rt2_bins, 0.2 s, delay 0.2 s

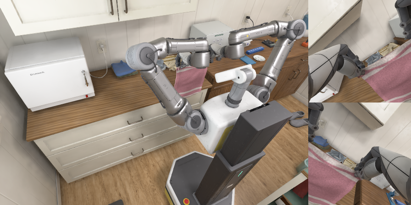R 428 -114 757, 41 0 -91, 91 1 41, 0, tips 16 39 136, 25 54 136, 7 54 137, -11 51 132. L 427 75 757, 41 0 -91, -91 0 -41, 0, tips 16 -38 135, 26 -54 136, 7 -55 136, -11 -52 131. Base. Camera -358 633 1375, 63 -31 -71, -42 -91 3

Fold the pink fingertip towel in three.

0 136 128 115 128 139 128 255 128 128 128 128 128 128 128 128 128 128 128 128 136 128 114 128 139 128 255 128 128 128 128 128 128 128 128 128 128 128 128 128 128 128
